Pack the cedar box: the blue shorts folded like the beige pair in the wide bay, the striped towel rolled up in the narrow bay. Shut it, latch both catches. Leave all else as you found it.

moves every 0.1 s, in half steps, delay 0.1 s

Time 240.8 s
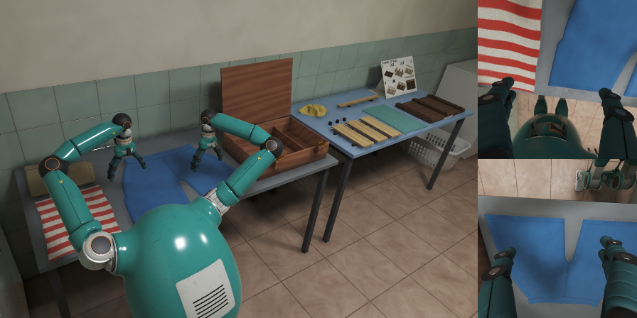C533 R482736598500600499422499437126t500425646i512574647m488574647e549691567 L402728565501600501578499562126t500575645i512426647m488426647e356689508

hold
B500499499
B502496495
B504491489
B505487483
B507483479
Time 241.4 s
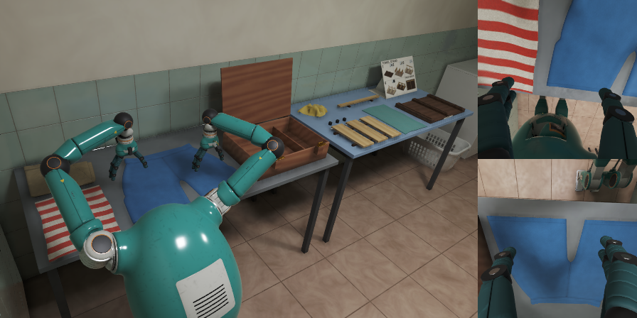C533 R486736600500600499421500439126t500425646i512574647m488574647e554691568 L405728568501600501579499561126t500575645i512426647m488426647e359689514

B508479475
B510476470
B511473465
B512469462
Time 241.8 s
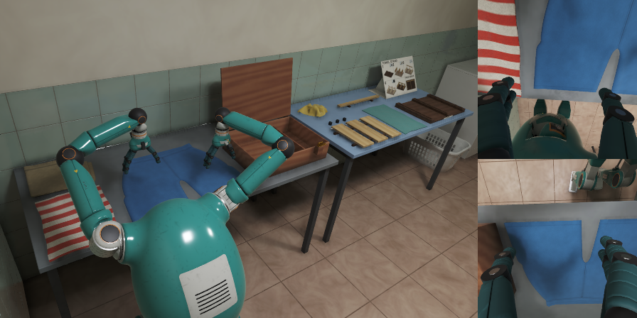C533 R502736607500600499416499446126t500425646i512574647m488574647e567691569 L418728582501600501584499554126t500575645i512426647m488426647e368689533

B512467460
B513465457
B514464455
B514463454
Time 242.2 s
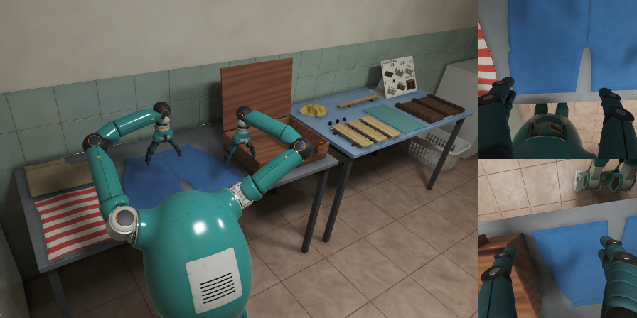C533 R527736614500600499410499457126t500425646i512574647m488574647e588691568 L441728600501600501590499543126t500575645i512426647m488426647e386689559

B514462453
B514462452
B514462453
B514463455
